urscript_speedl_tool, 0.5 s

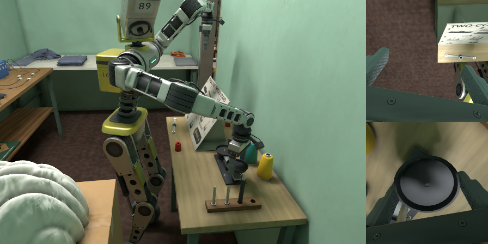R 234 605 845, 0 100 0, -60 0 -80, 88. L 144 253 1554, 0 100 0, -15 0 -99, 110. Base. Camera 689, 1 44 90, 100 -2 0

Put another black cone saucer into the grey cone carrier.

speedl(in_tool([0.000, -0.002, 0.051, 0.00, 0.00, 0.00]), a=5) # right
rq_move(56) # right
speedl(in_tool([0.000, 0.000, 0.000, 0.00, 0.00, 0.00]), a=5) # left
rq_move(0) # left
set_base([0.000, 0.000, 0.000])
